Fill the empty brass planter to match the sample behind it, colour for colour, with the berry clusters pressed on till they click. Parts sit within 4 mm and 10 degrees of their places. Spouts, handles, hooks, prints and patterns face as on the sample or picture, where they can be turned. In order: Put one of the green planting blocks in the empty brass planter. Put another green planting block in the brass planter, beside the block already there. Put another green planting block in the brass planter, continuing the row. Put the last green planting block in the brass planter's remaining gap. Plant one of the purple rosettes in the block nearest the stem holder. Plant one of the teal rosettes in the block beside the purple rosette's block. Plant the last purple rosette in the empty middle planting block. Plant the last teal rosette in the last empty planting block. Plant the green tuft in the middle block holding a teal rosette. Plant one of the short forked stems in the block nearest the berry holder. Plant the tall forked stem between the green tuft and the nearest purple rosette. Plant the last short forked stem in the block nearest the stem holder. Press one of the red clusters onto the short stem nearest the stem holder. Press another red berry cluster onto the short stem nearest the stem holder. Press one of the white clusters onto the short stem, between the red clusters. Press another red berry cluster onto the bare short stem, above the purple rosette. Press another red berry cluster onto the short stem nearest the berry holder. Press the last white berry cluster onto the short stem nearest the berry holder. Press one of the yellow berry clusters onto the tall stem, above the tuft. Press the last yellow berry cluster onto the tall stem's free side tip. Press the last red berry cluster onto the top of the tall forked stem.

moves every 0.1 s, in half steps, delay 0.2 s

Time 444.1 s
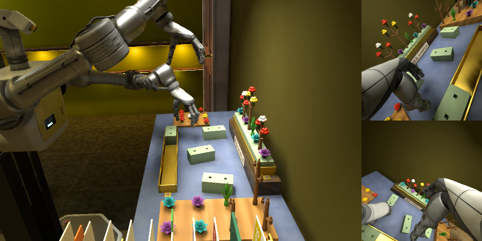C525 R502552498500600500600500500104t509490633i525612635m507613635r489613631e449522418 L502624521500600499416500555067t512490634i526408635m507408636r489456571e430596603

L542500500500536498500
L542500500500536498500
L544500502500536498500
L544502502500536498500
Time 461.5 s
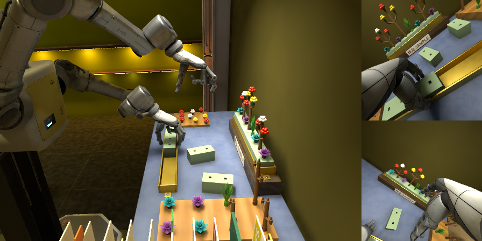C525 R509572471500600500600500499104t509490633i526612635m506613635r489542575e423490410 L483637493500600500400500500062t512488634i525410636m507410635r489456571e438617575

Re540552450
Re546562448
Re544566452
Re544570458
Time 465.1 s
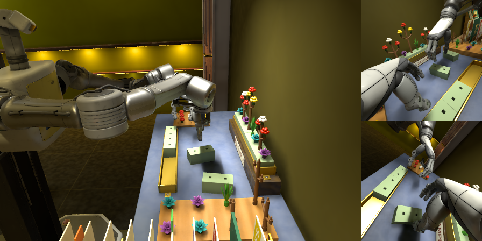C525 R513618475500600500510500599067t512509634i526593635m507592635r489544572e451556388 L497619516491591459409509540062t512488634i525411636m507410635r489456571e420609605

R500538502500464500500
R500534502500468500500
R500526502500478500500
R500516500498486500500e506510528
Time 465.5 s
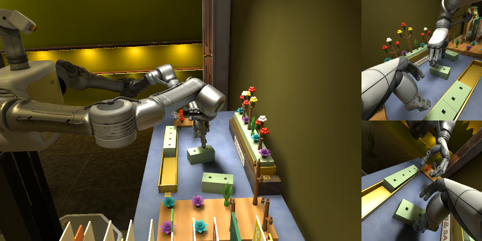C525 R514627475500600501484500599067t512509634i526593635m507592635r489544572e454566395 L498619516491591459409509540062t512488634i525411636m507410635r489456571e420609605

R498508498 Le504494500
hold
hold
hold
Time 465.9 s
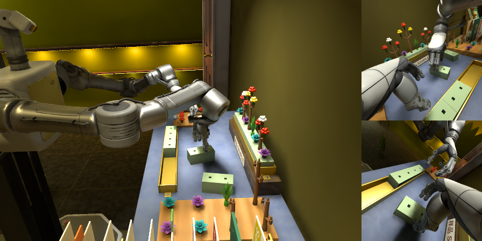C525 R514630476500600500475500597067t512509634i526593635m507592635r489544572e456568400 L497619516491591459409509540062t512488634i525411636m507410635r489456571e420608606

hold
R498508500
R496518500
R496528498
R496532498502500498500
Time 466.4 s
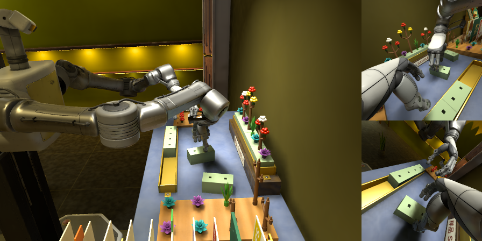C525 R514632476500600500475500597067t512509634i526593635m507592635r489544572e456569400 L497619516491591459409509540062t512488634i525411636m507410635r489456571e420609606

R496528498
R496516498
R498504500
hold
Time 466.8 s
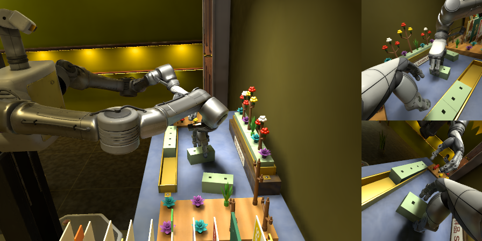C525 R514638476500600500475500597067t512509634i526593635m507592635r489544572e455573400 L498619516491591459409509540062t512488634i525411636m507410635r489456571e420609606

hold
Rt500502500i500498500m500498500
Rt501505500i500495500m500495500
Ri500495500m500495500
Rt501504500i500495500m500495500
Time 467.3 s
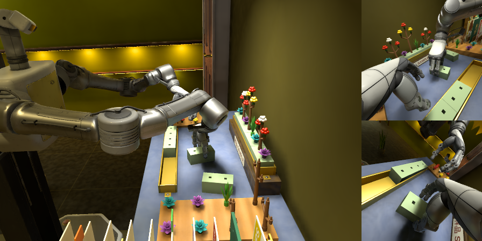C525 R514638476500600500475500597065t512510634i526591635m507591635r489544572e455573400 L497619516491591459409509540062t512488634i525411636m507410635r489456571e420609606

Rt501504500i500495500m500495500
Rt501504500i500495500m500495500
Rt501504500i500495500m500495500
Rt501504500i500495500m500495500
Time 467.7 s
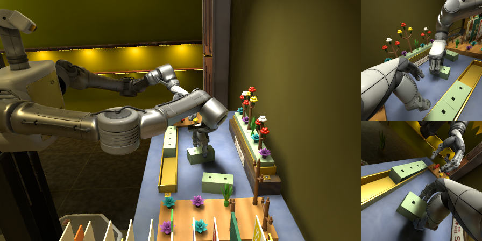C525 R514638476500600500475500597053t513515634i526585635m507585635r489544572e455573400 L497619516491591459409509540062t512488634i525411636m507410635r489456571e420609606

Rt500501500i500499500m500499500
Rt500508499i500498500m500498499r500500499
Rt501515498i499495499m500495498r500500497
Rt501518497i499492499m500492498
Rt501516498r500500497
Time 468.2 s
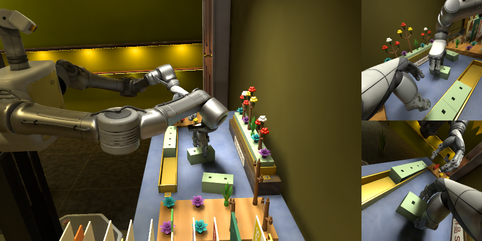C525 R514638476500600500475500597048t513518634i526582636m507582635r489544571e455573400 L497619516491591459409509540062t512488634i525411636m507410635r489456571e420609606

Rt501518497i499490499m500490498r500500497
Rt501518497r500500497
Rt501518497r500500497
Rt501518497r500501497
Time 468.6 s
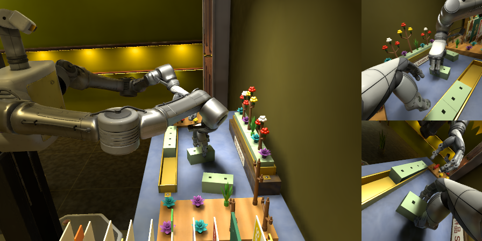C525 R514638476500600500475500597046t513519634i526581636m507581635r489544567e455573400 L497619516491591459409509540062t512488634i525411636m507410635r489456571e420609606

Rt501518497i499491498r500501497
R498494498t501518497r500501497
R498490498t501518497
R496482498500502500500t501518497r500501498
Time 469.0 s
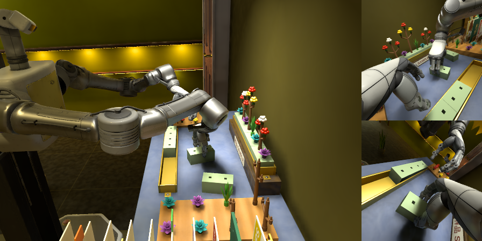C525 R514638476500600500475500597046t513519634i525581636m507581635r489545563e455573400 L497619516491591459409509540062t512488634i525411636m507410635r489456571e420609606

R494476498500506500500t501518497
R492472496500516500500t501518497r500501499
R488474494502524498500t501518497e490474464
R484474494504532498500t501518497
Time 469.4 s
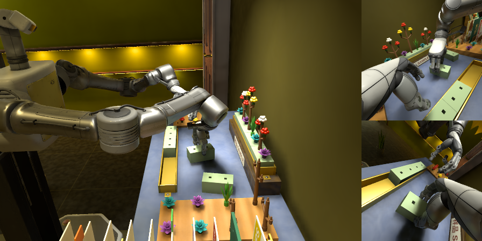C525 R514635476500600500478500598046t513519634i525581635m507581635r489546560e455571397 L497619516491591459409509540062t512488634i525411636m507410635r489456571e420609606

R482474492504536498500t501518497
R480476492502538498500t501518497
R478478492502538498500t501518497
R476480492504538498500t501518497
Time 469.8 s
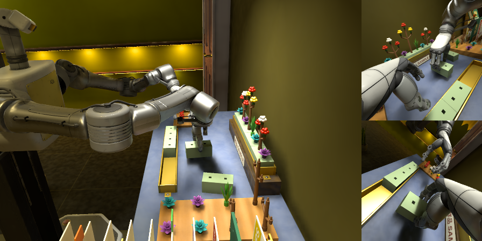C525 R511630475502600501498499600046t513519634i525581635m507581635r489546560e452565389 L497619516491591459409509540062t512488634i525411636m507410635r489456571e420608606

R476480492504538498500t501518497e480460466
R474484492504538498500t501518497e482458474
R474484492504538498500t501518497
R472484492504536498500t501518497
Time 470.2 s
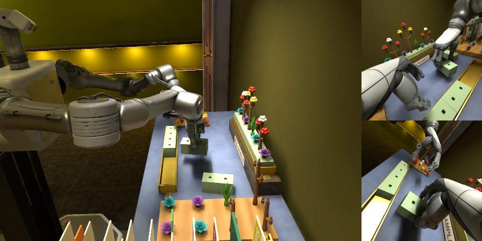C525 R507626473504600502529497596046t513519634i525581635m507581635r489546560e447554379 L497619516491591459409509540062t512488634i525411636m507410635r489456571e420609606

R472486490504536498500t501518497
R472488492504538498500t501518497
R472488492504538498500t501518497
R472488492502538498500t501518497
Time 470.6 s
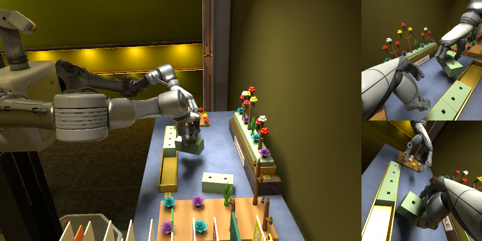C525 R501623471506600503554494584046t513519634i525581635m507581635r489546560e443554372 L497619516491591459409509540062t512488634i525411636m507410635r489456571e420609606

R472490492502538498500t501518497
R472492492504538498500t501518497e498520496
R472492492504538498500t501518497
R470494490502538498500t501518497
